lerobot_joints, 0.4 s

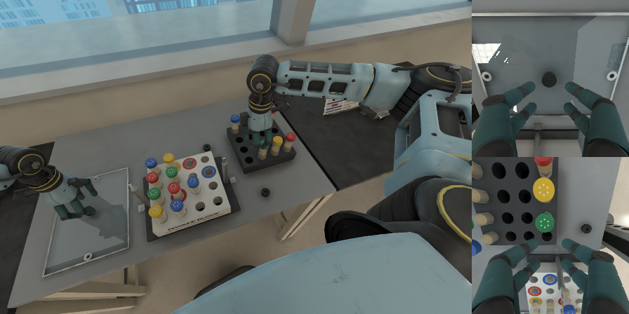R joints 90 65 -94 112 -92 85 55, 443 -267 160, 0 0 -100, -99 13 0, 33, tips 19 -25 131, 19 25 131, -19 24 131, -19 -24 131. L joints 95 45 -118 84 -84 65 28, 523 270 68, 0 0 -100, 99 -15 0, 43, tips 19 29 131, 19 -30 131, -19 -30 131, -19 30 131. Torso joints 740. Base. Camera 119 -34 611, 53 -27 -81, -45 -89 0
{"right_j1.pos": 89.7, "right_j2.pos": 64.5, "right_j3.pos": -94.4, "right_j4.pos": 111.8, "right_j5.pos": -91.8, "right_j6.pos": 85.4, "right_j7.pos": 54.6, "right_grip.pos": 30, "right_thumb_x.pos": 18.8, "right_thumb_y.pos": -24.9, "right_thumb_z.pos": 131.3, "right_index_x.pos": 18.6, "right_index_y.pos": 24.5, "right_index_z.pos": 131.1, "right_middle_x.pos": -18.6, "right_middle_y.pos": 24.4, "right_middle_z.pos": 131.0, "right_ring_x.pos": -18.6, "right_ring_y.pos": -24.3, "right_ring_z.pos": 131.3, "left_j1.pos": 94.8, "left_j2.pos": 45.5, "left_j3.pos": -118.4, "left_j4.pos": 84.3, "left_j5.pos": -83.6, "left_j6.pos": 65.4, "left_j7.pos": 28.2, "left_grip.pos": 38, "left_thumb_x.pos": 18.6, "left_thumb_y.pos": 29.4, "left_thumb_z.pos": 131.3, "left_index_x.pos": 18.6, "left_index_y.pos": -29.7, "left_index_z.pos": 130.8, "left_middle_x.pos": -18.6, "left_middle_y.pos": -29.7, "left_middle_z.pos": 130.8, "left_ring_x.pos": -18.6, "left_ring_y.pos": 29.6, "left_ring_z.pos": 131.3, "t1.pos": 739.7, "forward.pos": 0.0, "left.pos": 0.0, "turn_left.pos": 0.0}

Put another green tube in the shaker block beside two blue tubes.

{"right_j1.pos": 88.2, "right_j2.pos": 68.7, "right_j3.pos": -94.7, "right_j4.pos": 109.0, "right_j5.pos": -92.9, "right_j6.pos": 84.1, "right_j7.pos": 47.7, "right_grip.pos": 29, "right_thumb_x.pos": 19.0, "right_thumb_y.pos": -25.1, "right_thumb_z.pos": 131.5, "right_index_x.pos": 18.6, "right_index_y.pos": 24.8, "right_index_z.pos": 131.2, "right_middle_x.pos": -18.6, "right_middle_y.pos": 25.1, "right_middle_z.pos": 131.3, "right_ring_x.pos": -18.6, "right_ring_y.pos": -25.1, "right_ring_z.pos": 131.1, "left_j1.pos": 94.8, "left_j2.pos": 45.5, "left_j3.pos": -118.4, "left_j4.pos": 84.2, "left_j5.pos": -83.6, "left_j6.pos": 65.4, "left_j7.pos": 28.2, "left_grip.pos": 39, "left_thumb_x.pos": 18.6, "left_thumb_y.pos": 29.7, "left_thumb_z.pos": 131.3, "left_index_x.pos": 18.6, "left_index_y.pos": -30.1, "left_index_z.pos": 130.7, "left_middle_x.pos": -18.6, "left_middle_y.pos": -30.1, "left_middle_z.pos": 130.7, "left_ring_x.pos": -18.6, "left_ring_y.pos": 29.3, "left_ring_z.pos": 131.6, "t1.pos": 739.7, "forward.pos": 0.0, "left.pos": -0.1, "turn_left.pos": 0.0}
